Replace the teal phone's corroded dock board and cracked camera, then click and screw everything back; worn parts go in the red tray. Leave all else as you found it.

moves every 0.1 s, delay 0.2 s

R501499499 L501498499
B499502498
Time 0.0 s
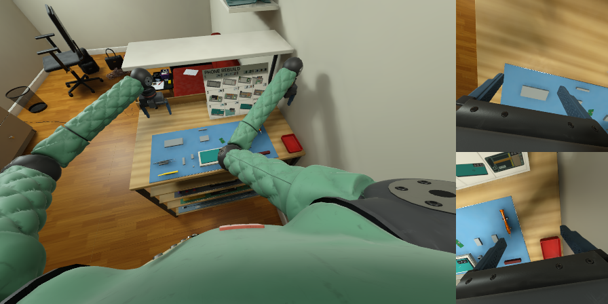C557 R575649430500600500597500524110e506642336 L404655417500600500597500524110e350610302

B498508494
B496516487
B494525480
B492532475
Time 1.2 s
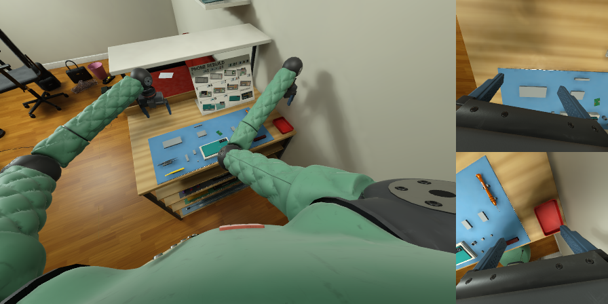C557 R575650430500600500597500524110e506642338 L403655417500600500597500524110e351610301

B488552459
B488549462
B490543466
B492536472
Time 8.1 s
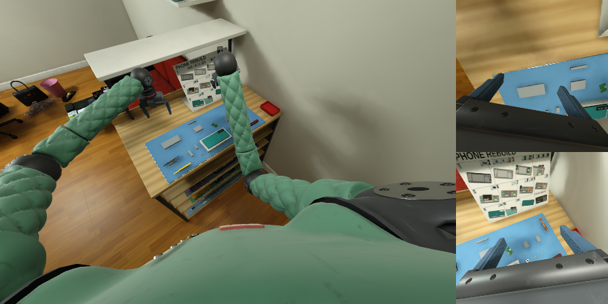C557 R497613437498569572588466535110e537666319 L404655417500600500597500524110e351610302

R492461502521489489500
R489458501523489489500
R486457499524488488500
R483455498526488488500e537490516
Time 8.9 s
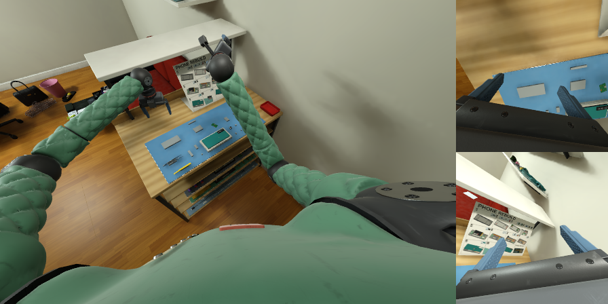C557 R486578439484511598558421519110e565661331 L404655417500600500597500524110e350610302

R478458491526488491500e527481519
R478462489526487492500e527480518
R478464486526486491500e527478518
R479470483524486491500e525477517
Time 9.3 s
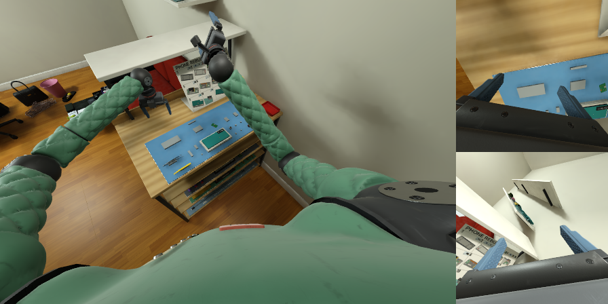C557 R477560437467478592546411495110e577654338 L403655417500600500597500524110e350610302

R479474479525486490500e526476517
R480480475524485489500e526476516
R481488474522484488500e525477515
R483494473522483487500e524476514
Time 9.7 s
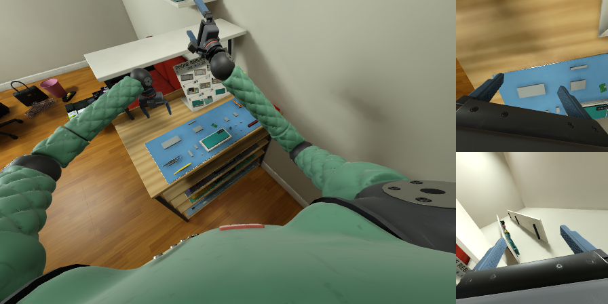C557 R467547430446453570537412469110e589645345 L403655417500600500597500524110e350610302

R486500474521483486500
R489502476520483486500
R491502481518483487500e513475514
R490502482515482487500e505476515
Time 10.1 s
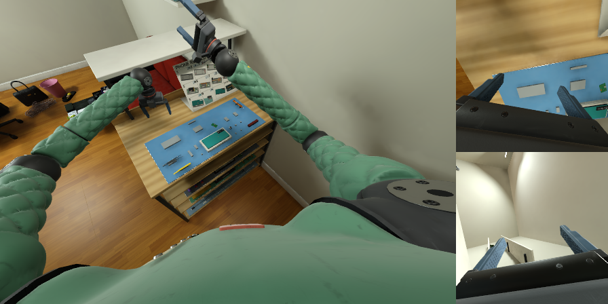C557 R459545419423448538530419450110e601633351 L403655417500600500597500524110e350610302

R486504477512481485500e500475517
R480510469511480482500e496474519
R478519464510480478500e493474520
R481527463509481475500e492474519
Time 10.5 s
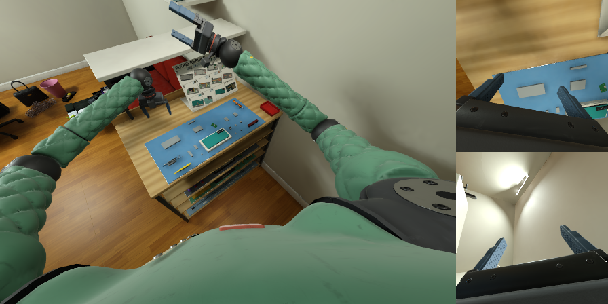C557 R453547410408460504529426440110e606622357 L403655417500600500597500524110e350610302

R487533468508483473500e492474517
R494536475507486472500e492474516
R500538481507488471500e493473516
R506539487506491470500e493474515
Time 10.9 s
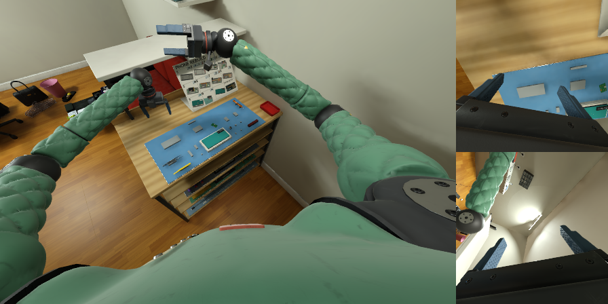C557 R445559395403495475521425437110e606610364 L403655417500600500597500524110e350610302

R511538494506495470500e493475513
R516536500506497470500e493476512
R520532504506499471500e494477511
R524530508506501471500e494478510
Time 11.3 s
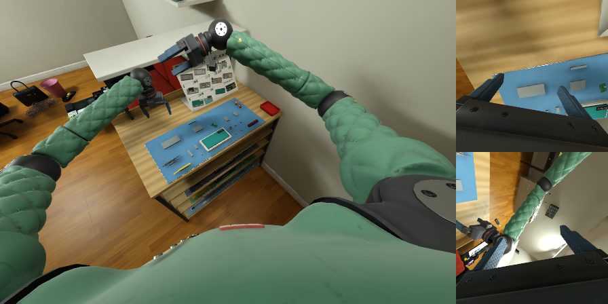C557 R447577390415538464497427431110e606598369 L403655417500600500597500524110e350610302

R526525511506503472500e495478509
R528520514506505474500e495479508
R529516515506506476500e496481507
R530513516506507477500e495482507
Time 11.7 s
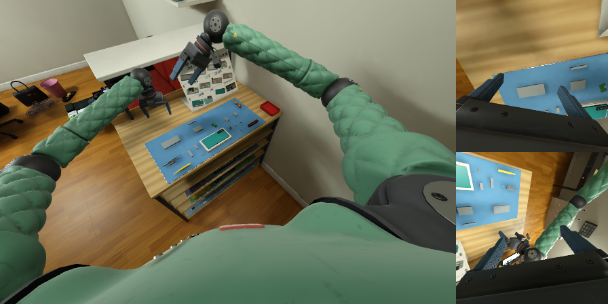C557 R457590393438572470467441426110e606588373 L403655417500600500597500524110e350610302

R529509516506507479500e495484506
R528505515506507481500e495486505
R526502514506508482500e494486505
R525500513506508484500e493487505
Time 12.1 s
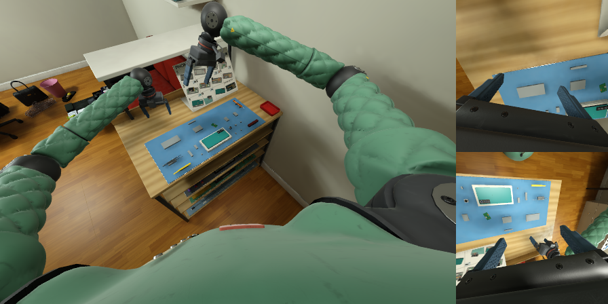C557 R470597401464591482443463427110e606580375 L403655417500600500597500524110e350610302

R522498512505507486500e495489504
R520498510504506488500e496493503
R517497508504505490500
R515497507504505492500
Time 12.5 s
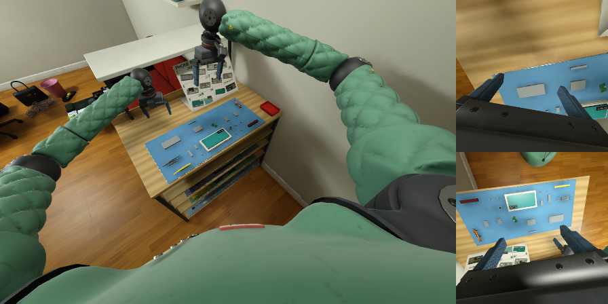C557 R480598407485599492429484432110e606573376 L403655417500600500597500524110e350610302

R512496505503504494500
R509497503502502495500
R506497501502502497500
R502498500
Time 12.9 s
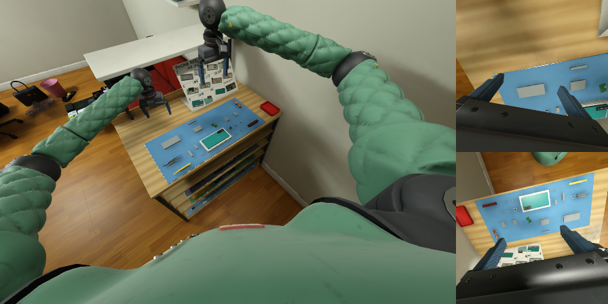C557 R487597411497600498423496437110e607570377 L403655417500600500597500524110e350610302

R501498499500500499500
R500499499
R500499499500500500500
hold
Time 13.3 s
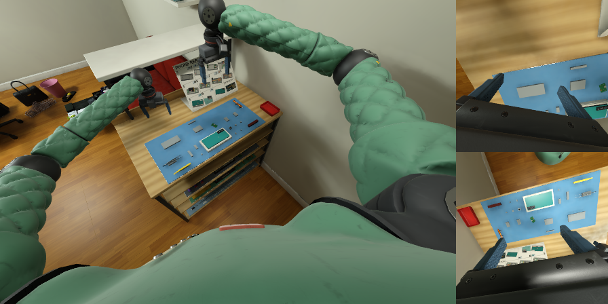C557 R488597412500600500421500438110e607569377 L403655417500600500597500524110e350610302

L502497499
R500498498 L506491500502503499500
L513481502505507498500e501492507
L522469503508512497500e498484509
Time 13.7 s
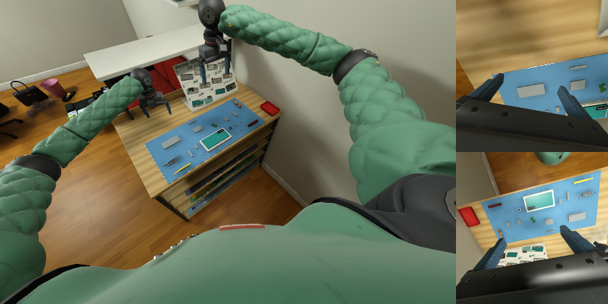C557 R488597412500600500421500438110e607569377 L404655417500600500597500524110e350610302

L532457502511516496500e496478510
L541448499514520496500e494474509
L548443493515524495500e492470508
L553440486515527495500e491468507
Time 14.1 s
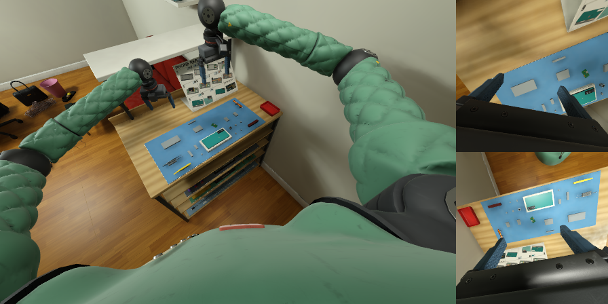C557 R488597412500600500421500438110e607568377 L415641418506599513600493504110e347603303

L556440478516528495500e490466505
L556443470515528495500e490466503
L554446462514528495500e490466501
L550454458513525496500e491469500
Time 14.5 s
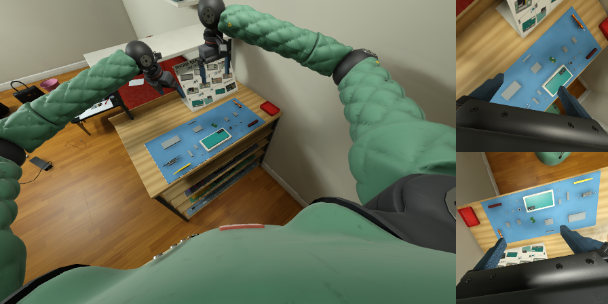C557 R488597412500600500421500438110e607569377 L437616411521593531592491462110e341589304

L543461458511523496500e491473498
L536469460509520496500e494479498
L527477466507515497500e496485498
L518485475504511498500e498491499
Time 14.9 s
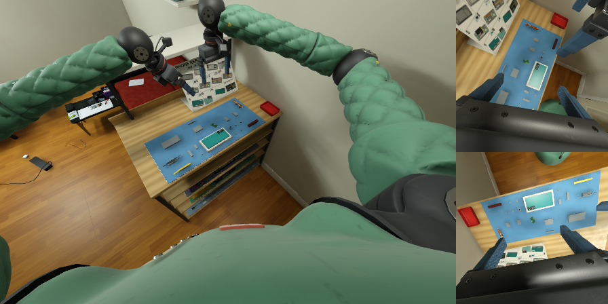C557 R488596412500600500421500438110e606568377 L457597394538585536572497431110e336573303

L510491486502506499500e500496501
L504496494e500500501
hold
hold
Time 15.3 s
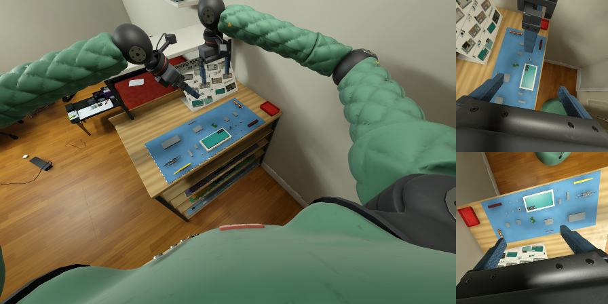C557 R488597412500600500421500438110e606568378 L464592386545582536562501422110e334567302

hold
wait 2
L502498498
L502497497
hold
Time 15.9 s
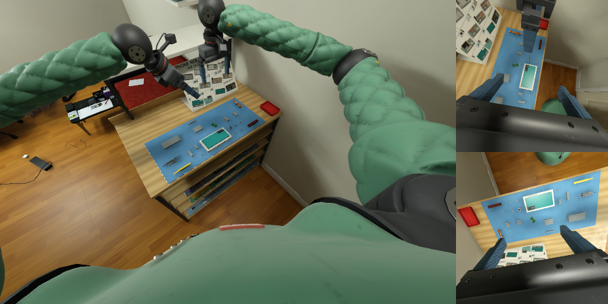C557 R488596412500600500421500438110e606568377 L464592386545582536562500422110e333567301

hold
hold
R501499499 L500500499
R501503499e495509501 L500503499e502508502
R500508499e494514501 L501508499e502513502
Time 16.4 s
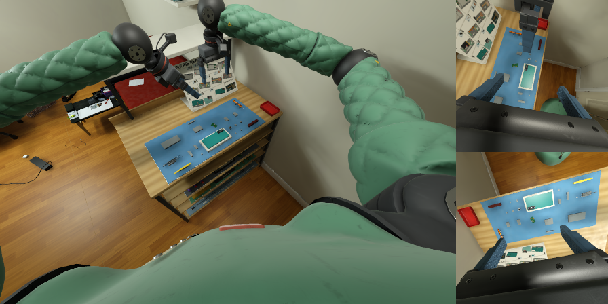C557 R488596412500600500421500438110e606568377 L464591385545582536562500422110e334567301

R500513498e494517501 L501513499e502517503
R500517499e495520502 L501517499e502520502
R501521499e496524501 L500521499e502524502
R500522499e496524501 L500522499e502525502
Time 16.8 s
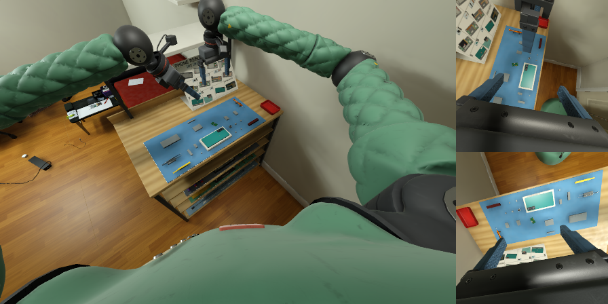C557 R488597412500600500422500438110e606569377 L464592385545582536562500422110e334567302

R500521498e496524501 L501522498e502525502
R500519498e495523501 L501520498e502524502
R501516499e495520501 L501516499e502521502
R501514499e495518501 L500514499e502519502
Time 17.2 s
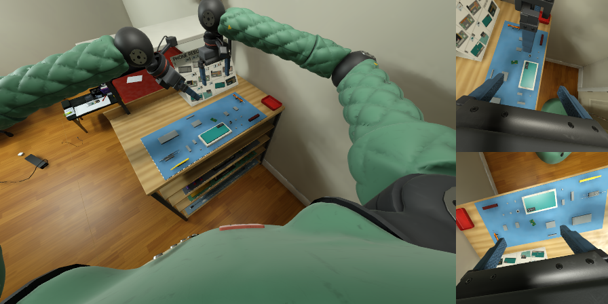C557 R488598412500600500421500438110e606569377 L464594385545582536562500422110e334567301

R501512499e495517502 L500513499e502518502
R500516499e495520502 L501516499e502520502
R500517499e495521502 L501516499e502521503
R500517499e495521502 L500517499e502522502
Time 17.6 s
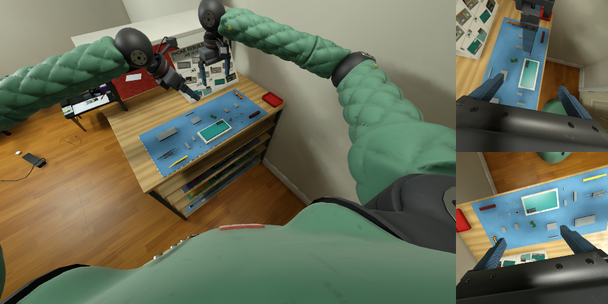C557 R488598412500600500421500438110e606569377 L464594386545582536562500422110e333568301

R500519499e496522501 L500519499e502524502
R500520499e496523501 L501520498e502524502
R501517499e496522501 L501517499e502522502
R501514498e496520501 L501515499e502520502
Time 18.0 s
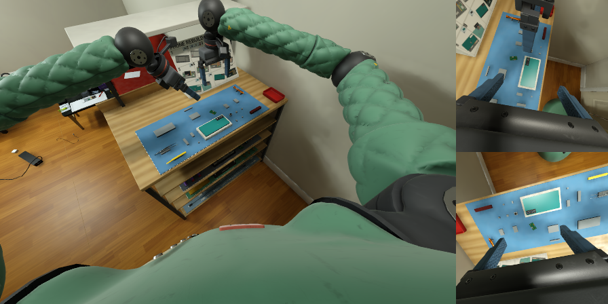C557 R488599412500600500422500438110e606569377 L464594386545582536562500422110e333567301

R500513498e495518502 L501513499e502518502
R500516499e495520502 L500516498e502520502
R500520499e496523501 L500520498e502524502
R500519499e496523501 L500519499e502524502
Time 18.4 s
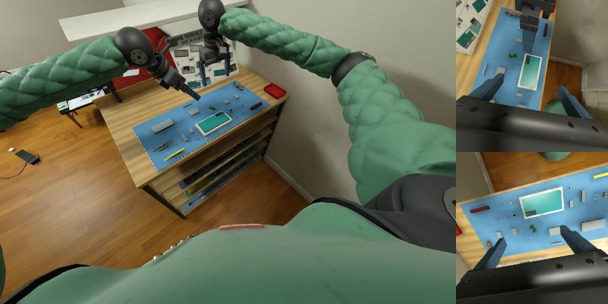C557 R488598412500600500421500438110e606569378 L464593386545582536562500422110e334567302

R500517499e496521501 L501517500e502521502
R501515499e496520501 L501516499e502520502
R501515499e496520501 L501516498e502520502
R501516499e496520501 L500516498e502521502
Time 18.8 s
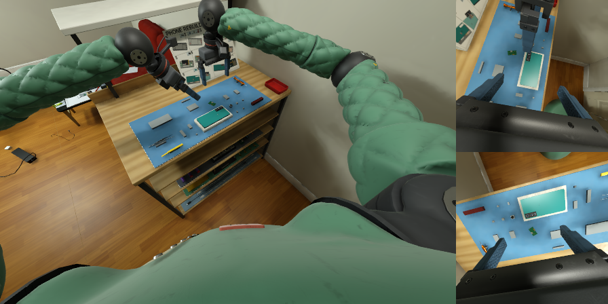C557 R488599412500600500421500438110e606570378 L464594386545582536562500422110e334568302

R500516499e496520501 L500515499e502521502
R500515499e496519501 L500515500e502520502
R500514499e496518501 L501514499e502519503
R500514499e496519502 L501514499e502519502
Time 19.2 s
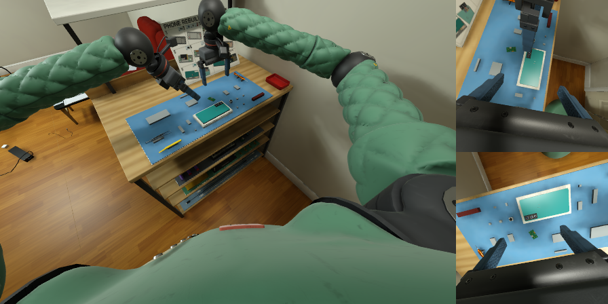C557 R488599412500600500421500438110e606570378 L464594386545582536562500422110e333568302

R500513499e496519502 L501513499e502519503
R500509499e496516502 L500509499e502515502
hold
L501499499
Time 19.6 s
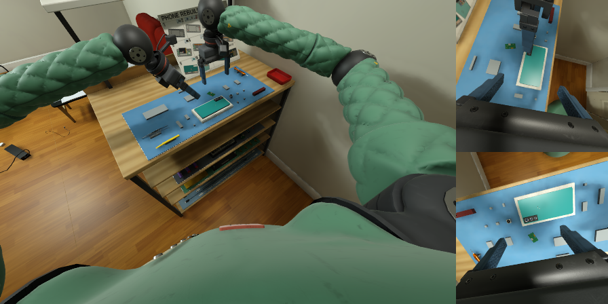C557 R488597413500600500421500438110e606568378 L464592386545582536562500422110e333566302

R501499498
hold
hold
hold
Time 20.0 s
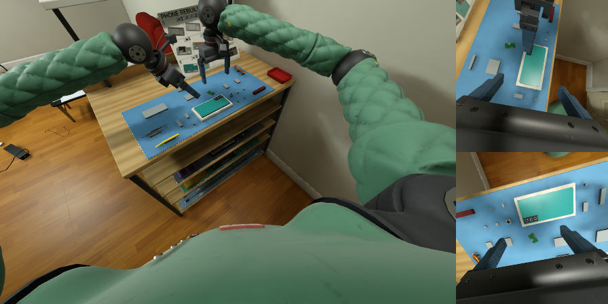C557 R488597413500600500421500438110e606569378 L464592386545582536562500422110e334567302

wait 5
R499499499
hold
hold
hold
